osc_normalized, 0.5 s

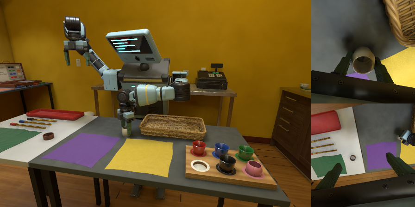R 374 -339 406, 0 0 -100, 0 100 0, 110. L 423 -53 30, 1 0 -100, 67 74 1, 53. Base. Camera 1232 221 435, -95 -12 -27, -13 99 1

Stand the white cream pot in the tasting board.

[0.000, 0.000, 0.000, 0.000, 0.000, 0.000, -1.00, 0.002, 0.006, 0.099, 0.002, 0.002, 0.016, 0.20, 0.000, 0.000, 0.000]
